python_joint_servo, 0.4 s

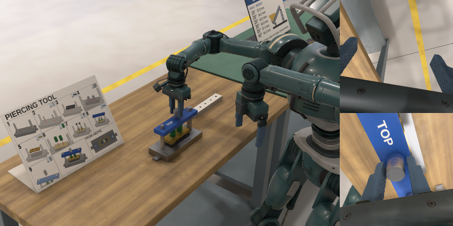R joints 84 59 -82 100 -92 94 18, 465 -304 155, -1 1 -100, 38 -92 -1, 32. L joints 127 34 -107 107 -60 87 -113, 400 116 300, 0 0 -100, 0 100 0, 110. Torso joints 465. Base. Camera 1055 1103 1052, -32 -80 -51, -93 37 0
right.servo_j([1.472, 1.032, -1.430, 1.746, -1.603, 1.635, 0.319])
right.gripper.move(0.032)
left.servo_j([2.211, 0.593, -1.864, 1.862, -1.047, 1.512, -1.966])
left.gripper.move(0.110)
torso.move(0.465)
base.move(0.000, 0.000, 0.000)

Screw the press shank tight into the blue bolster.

right.servo_j([1.466, 1.028, -1.431, 1.749, -1.612, 1.633, -0.645])
left.servo_j([2.208, 0.594, -1.867, 1.865, -1.051, 1.507, -1.965])
torso.move(0.467)
